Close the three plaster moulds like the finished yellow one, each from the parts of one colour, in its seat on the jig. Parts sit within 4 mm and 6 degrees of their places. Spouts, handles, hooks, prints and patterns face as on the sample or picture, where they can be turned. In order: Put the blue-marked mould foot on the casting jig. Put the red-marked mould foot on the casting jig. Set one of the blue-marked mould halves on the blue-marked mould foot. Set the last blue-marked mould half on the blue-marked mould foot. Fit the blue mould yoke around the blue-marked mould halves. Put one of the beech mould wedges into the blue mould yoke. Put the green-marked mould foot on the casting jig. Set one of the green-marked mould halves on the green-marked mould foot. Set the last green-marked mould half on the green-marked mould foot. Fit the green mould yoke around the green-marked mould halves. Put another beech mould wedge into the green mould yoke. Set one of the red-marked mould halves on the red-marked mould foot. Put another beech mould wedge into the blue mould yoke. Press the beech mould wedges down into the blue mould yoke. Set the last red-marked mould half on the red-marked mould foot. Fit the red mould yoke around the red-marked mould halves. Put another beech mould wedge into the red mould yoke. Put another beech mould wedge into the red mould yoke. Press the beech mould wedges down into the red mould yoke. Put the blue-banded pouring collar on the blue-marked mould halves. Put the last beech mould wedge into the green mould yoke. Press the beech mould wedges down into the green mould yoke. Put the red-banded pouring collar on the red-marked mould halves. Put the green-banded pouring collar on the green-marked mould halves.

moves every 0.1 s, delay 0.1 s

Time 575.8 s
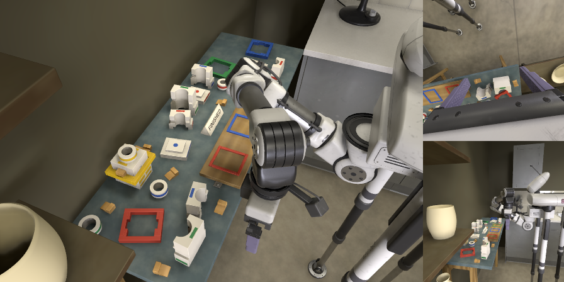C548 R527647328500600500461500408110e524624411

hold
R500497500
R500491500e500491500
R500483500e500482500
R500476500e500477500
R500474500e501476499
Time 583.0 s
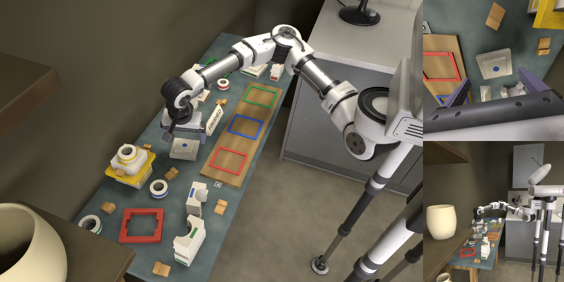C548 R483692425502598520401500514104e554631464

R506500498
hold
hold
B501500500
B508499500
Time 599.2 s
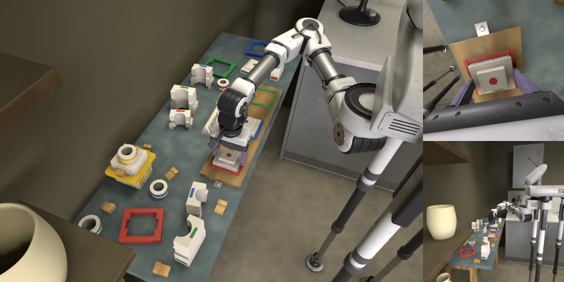C548 R516703414500600501408500539081e575634481

R500501500500500500517
hold
hold
R500501500
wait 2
R499491498
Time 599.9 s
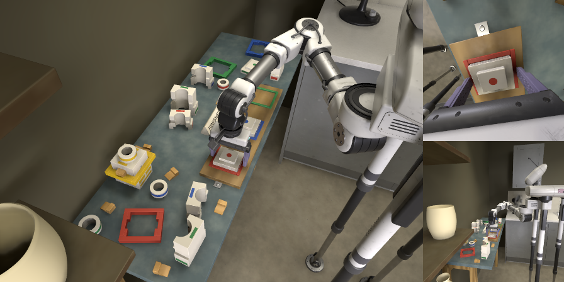C548 R515703414500600501408500539098e575634481

R496481493500503500500
R490477482500513500500
R484478472500524500500
R481481468500532499500
R482484469500536499500
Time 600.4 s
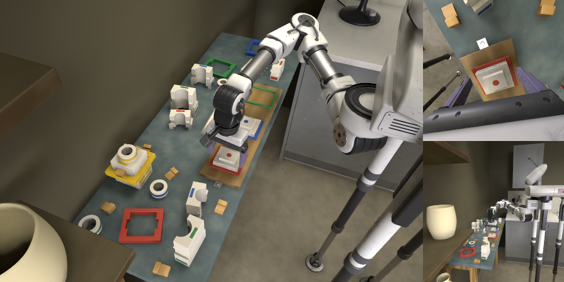C548 R511694407500600501417500555098e567628477

R482485469500537500500e468487481
R482486469500537501500e467499482
R481487469500537501500e468502482
R481488469500538500500e468503480
R481488467499538500500e470495475
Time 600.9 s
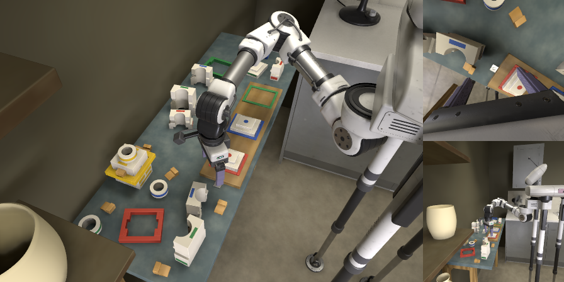C548 R501686389500600501471499596098e549623466

R481490466500535500500e470496473
R483497470500523500500e471507477
R486504476500511500500e477511483
R492505487
hold
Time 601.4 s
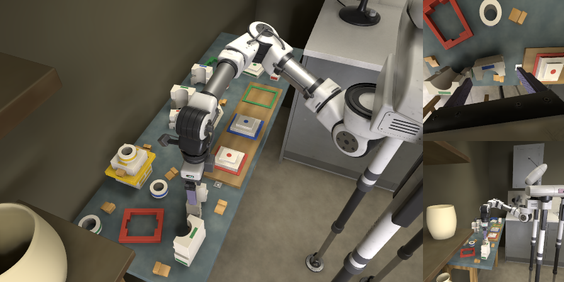C548 R493682374501600500520500598098e533624453

hold
hold
R500511500499500501494
R501522499
R501525499
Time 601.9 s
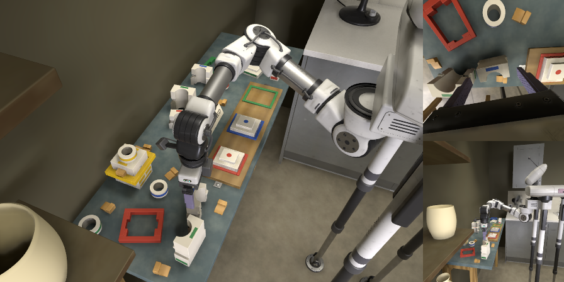C548 R491685372500600500522500598098e533625452

R500522500
R500513500
hold
R500500500500501500500
hold
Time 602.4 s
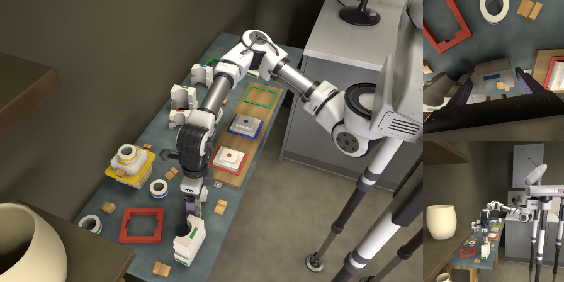C548 R492694372500600500522501598092e532629453

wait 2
R500500500500500500460
R500500500500500500460
R500500500500500500460
R500500500500500500460
R500500500500500500460
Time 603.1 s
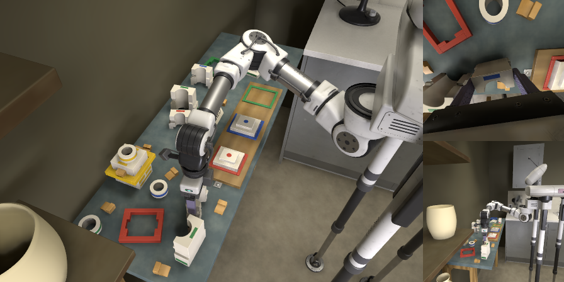C548 R492694372500600499523501597076e531629453

R500500500500500500490
R500500500500500500490
R500500500500500500490
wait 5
R502490503
R504479508500498500500
R512473523500493500500
R520474538501486501500
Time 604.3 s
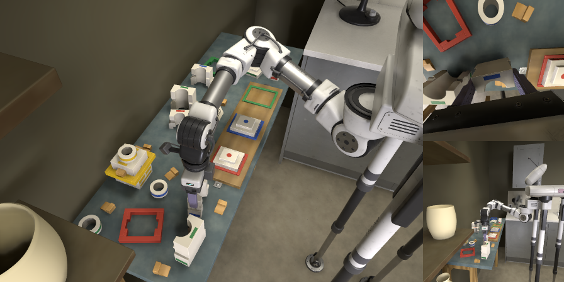C548 R493688374500600499520501598076e533627454

R526479549501477501500
R528485554501469501500e550512539
R529490555501465501500e554520538
R530492556502464501500e557522533
R530492556502464501500e560521527
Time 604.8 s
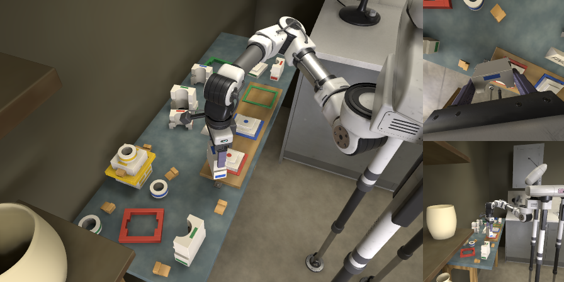C548 R507679402497600500469499595076e558630473

R529492556502464501500e566509520
R529493556503464501500e571501514
R530494556503465501500e571501507
R530496556503469500500e570498500
R528499554502475500500e565503496
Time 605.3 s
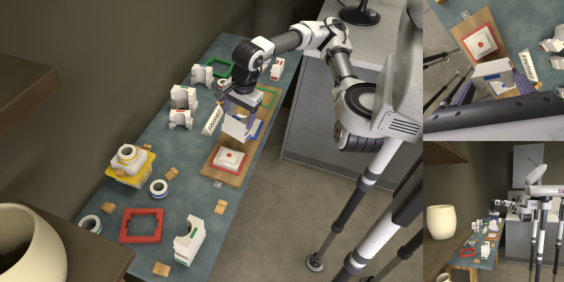C548 R524676433495600502417495556076e594635483

R522504542501485500500
R514508528501493500500
R506507514
R502502504
hold
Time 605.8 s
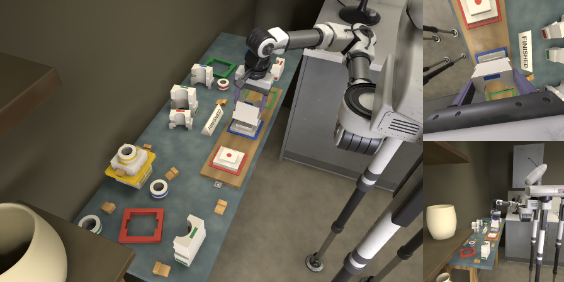C548 R532678449495600502408494539076e617640482

hold
R497506492
R494511486
R494511490
R497509498499500500500
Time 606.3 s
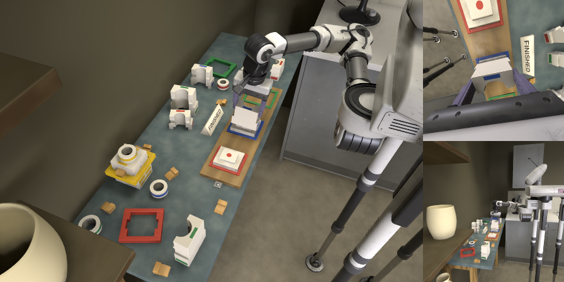C548 R531681446495600503408494539076e614640483

R498507502499500498500
R497505502499500497500
R498505501498500496500
R500504502498500497500
R501503502
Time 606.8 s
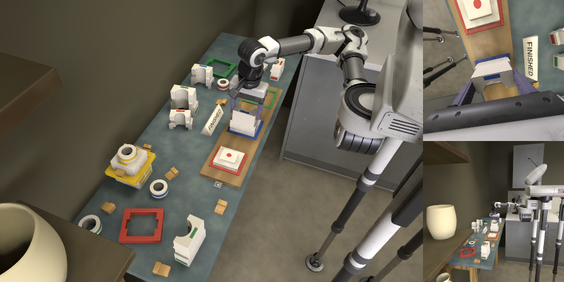C548 R530685446500600500408500539076e611641483

hold
R500501501
hold
hold
hold
R500501501501500500516
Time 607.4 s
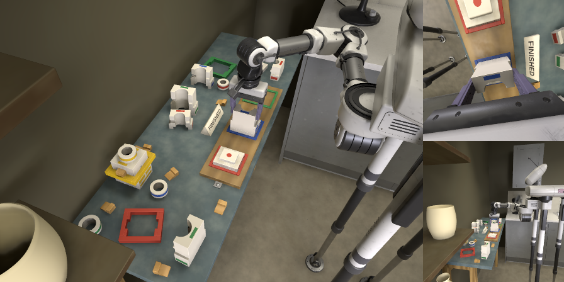C548 R530686447501600499408501539076e611642483

hold
R500501500
hold
hold
hold
